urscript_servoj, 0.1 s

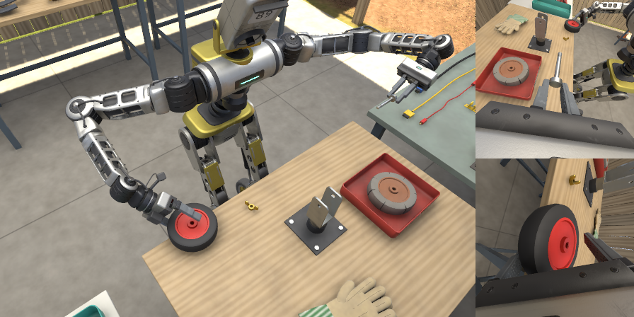R joints 105 122 -120 120 -56 44 -157, 321 -382 34, 61 54 -58, 43 38 82, 110. L joints 78 73 -55 75 -43 102 -72, 424 358 239, 2 -82 -57, -100 -3 0, 23. Torso joints 369. Base. Camera 777 -563 918, -50 40 -77, 59 81 3
servoj([1.8254, 2.1378, -2.0990, 2.0979, -0.9795, 0.7607, -2.7335]) # right
rq_move(1) # right
servoj([1.3633, 1.2813, -0.9547, 1.3120, -0.7492, 1.7803, -1.2484]) # left
rq_move(202) # left
set_torso([0.369])
set_base([0.000, 0.000, 0.0000])

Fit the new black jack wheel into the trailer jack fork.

servoj([1.8209, 2.1432, -2.0197, 2.1302, -1.0000, 0.7982, -2.6507]) # right
rq_move(0) # right
servoj([1.3634, 1.2811, -0.9543, 1.3103, -0.7478, 1.7813, -1.2488]) # left
rq_move(255) # left
set_base([0.000, 0.000, -0.0001])
